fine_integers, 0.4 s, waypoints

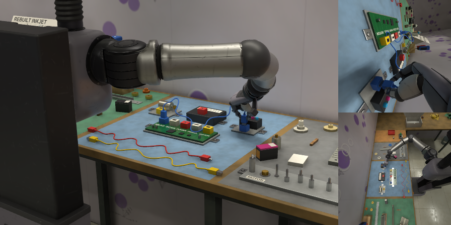R 570 -193 54, 51 4 -86, 1 100 5, 6, tips 11 26 104, 13 52 106, 5 37 57, -8 35 50. Base. Camera -834 -946 611, 76 57 -32, 59 -81 -3
56962,-19280,5422,242,26043,564,631,1150,2569,10440,1298,5198,10584,544,3722,5701,-844,3488,5020,0,0,0

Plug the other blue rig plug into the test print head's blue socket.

56981,-19249,5194,313,29150,470,0,1306,3236,10273,1421,4541,10433,541,3725,5717,-845,3482,4939,-11,23,1
